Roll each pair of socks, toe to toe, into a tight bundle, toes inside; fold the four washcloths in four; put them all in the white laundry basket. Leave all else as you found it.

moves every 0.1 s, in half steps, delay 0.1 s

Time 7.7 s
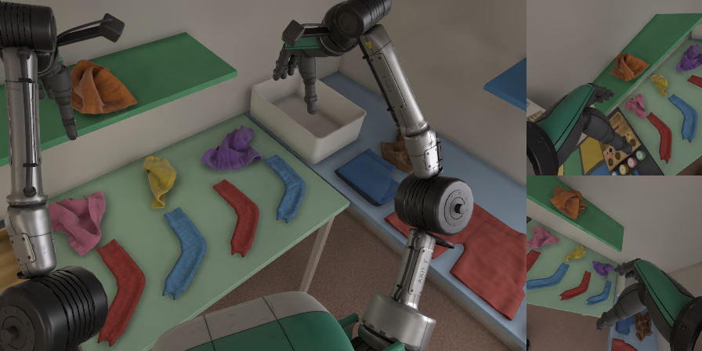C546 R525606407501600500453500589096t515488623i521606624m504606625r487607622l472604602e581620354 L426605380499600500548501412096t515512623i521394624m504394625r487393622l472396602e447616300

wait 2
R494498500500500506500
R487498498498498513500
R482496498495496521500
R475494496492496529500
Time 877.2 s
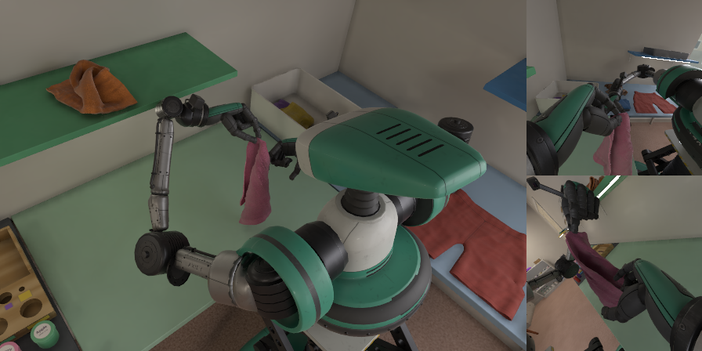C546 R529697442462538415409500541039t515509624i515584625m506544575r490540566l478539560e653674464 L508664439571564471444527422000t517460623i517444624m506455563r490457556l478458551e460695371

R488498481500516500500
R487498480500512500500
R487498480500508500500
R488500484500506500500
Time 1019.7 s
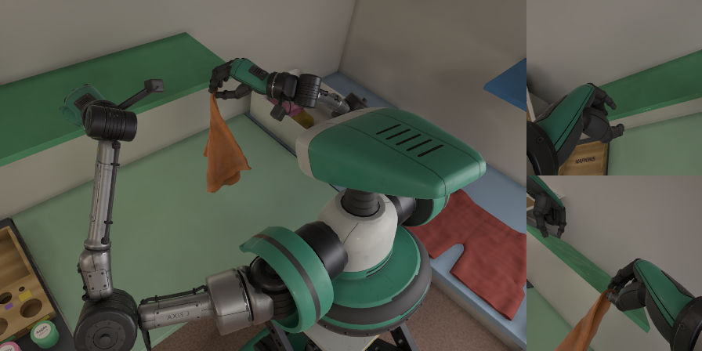C546 R484637448433569526436428528001t516540623i521556625m504555625r488551622l472553609e580671479 L427634412489587548572540444019t515477624i515429625m507456574r490459566l478461559e449665317

hold
hold
hold
hold
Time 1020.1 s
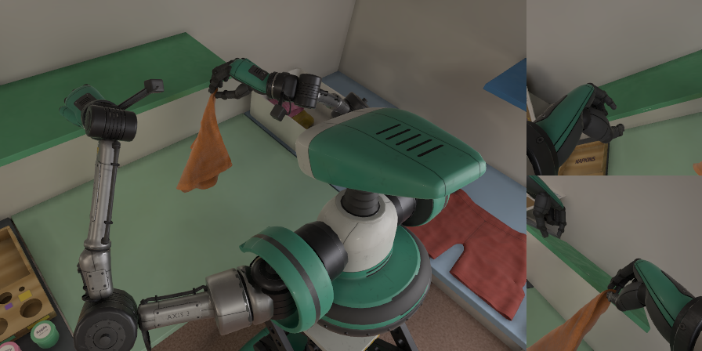C546 R484637448433569526436428528001t516540623i521556625m504555625r488551622l472553609e580671479 L427634412489587548572540444019t515477624i515429625m507456574r490459566l478461559e449665317

hold
hold
hold
hold
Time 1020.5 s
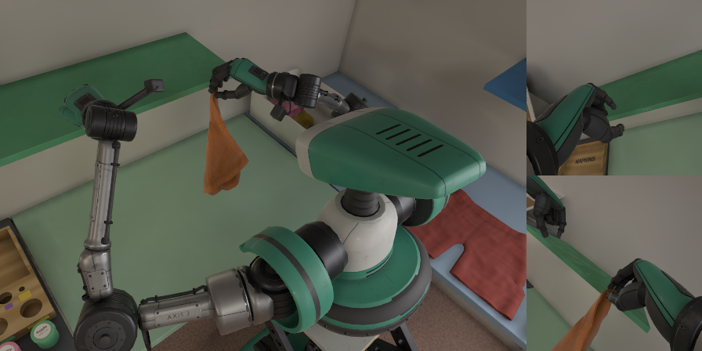C546 R484637448433569526436428528001t516540623i521556625m504555625r488551622l472553609e580671479 L427634412489587548572540444019t515477624i515429625m507456574r490459566l478461559e449665317

hold
hold
hold
hold
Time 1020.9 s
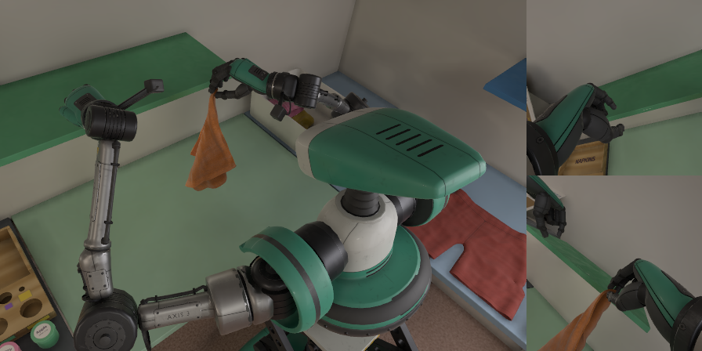C546 R484637448433569526436428528001t516540623i521556625m504555625r488551622l472553609e580671479 L427634412489587548572540444019t515477624i515429625m507456574r490459566l478461559e449665317

hold
hold
hold
hold
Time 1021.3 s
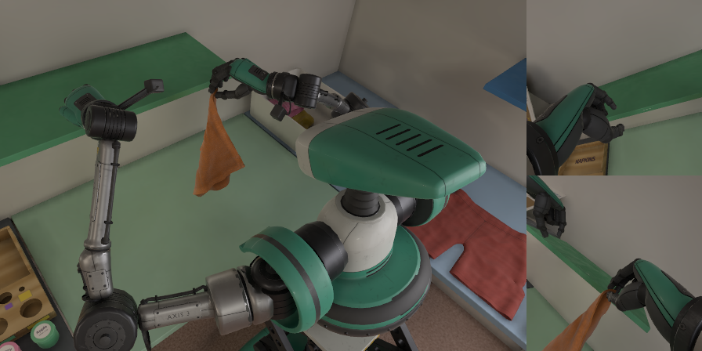C546 R484637448433569526436428528001t516540623i521556625m504555625r488551622l472553609e580671479 L427634412489587548572540444019t515477624i515429625m507456574r490459566l478461559e449665317

hold
hold
hold
hold
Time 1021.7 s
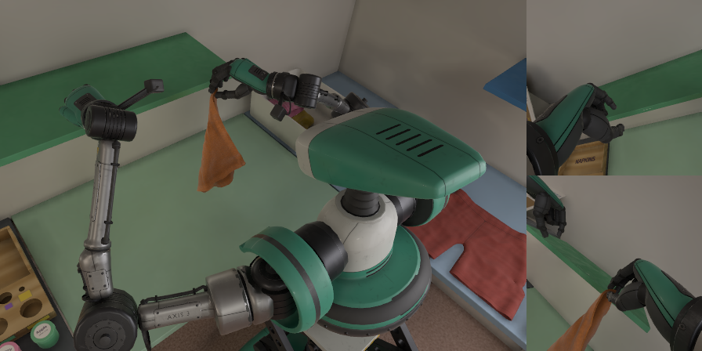C546 R484637448433569526436428528001t516540623i521556625m504555625r488551622l472553609e580671479 L427634412489587548572540444019t515477624i515429625m507456574r490459566l478461559e449665317

hold
hold
hold
hold
